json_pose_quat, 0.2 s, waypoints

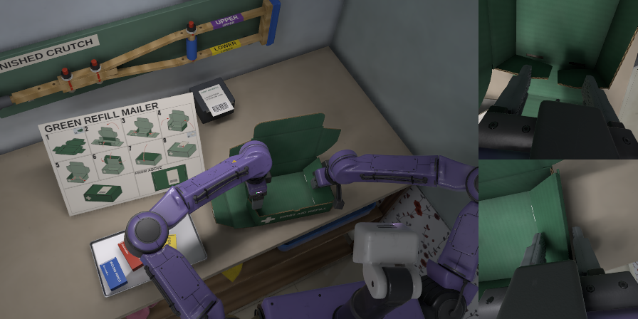R 500 -131 856, 29 2 -96, 6 -100 0, 40. L 484 91 882, 3 -8 -100, -100 -6 -2, 72. Base. Camera -110 333 2110, 50 -16 -85, -19 -98 7
{"right": {"position": [0.500, -0.131, 0.856], "rotation": [0.006, -0.988, -0.029, -0.149], "gripper": 0.040}, "left": {"position": [0.484, 0.091, 0.882], "rotation": [0.019, 0.726, -0.686, 0.036], "gripper": 0.072}, "base": [0.000, 0.000, 0.000]}

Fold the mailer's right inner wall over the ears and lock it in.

{"right": {"position": [0.508, -0.138, 0.854], "rotation": [-0.083, -0.967, -0.043, -0.235], "gripper": 0.035}, "left": {"position": [0.484, 0.091, 0.870], "rotation": [0.017, 0.724, -0.689, 0.034], "gripper": 0.073}, "base": [0.000, 0.000, -0.001]}
